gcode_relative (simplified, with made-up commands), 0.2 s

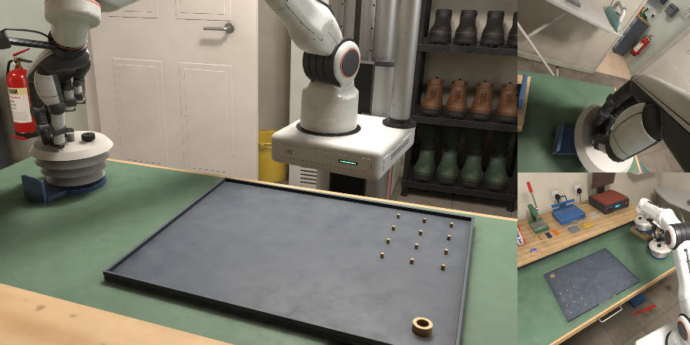R 672 -327 943, 2 -1 -100, -42 -91 0, 13, tips 21 45 177, 34 78 178, 9 80 178, -14 61 79, -31 59 72. Base. Camera 1359 528 1263, -81 -46 -36, -50 87 0

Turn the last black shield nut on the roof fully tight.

G91 G1 X0.0 Y0.0 Z0.0 A0.0 B-0.1 C-0.7 S0.4
